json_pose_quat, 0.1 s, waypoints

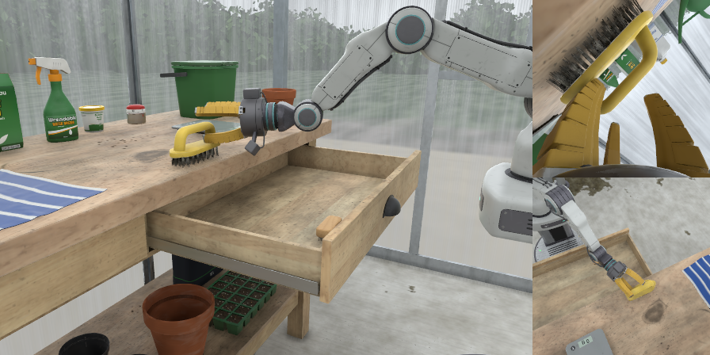R 767 256 250, 94 34 -7, -26 83 50, 67. Camera 144 1074 411, 47 -84 -28, -87 -49 1
{"arm": {"position": [0.767, 0.256, 0.250], "rotation": [0.619, 0.064, 0.729, 0.286], "gripper": 0.067}}

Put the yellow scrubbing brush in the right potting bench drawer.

{"arm": {"position": [0.766, 0.237, 0.250], "rotation": [0.619, 0.067, 0.731, 0.281]}}
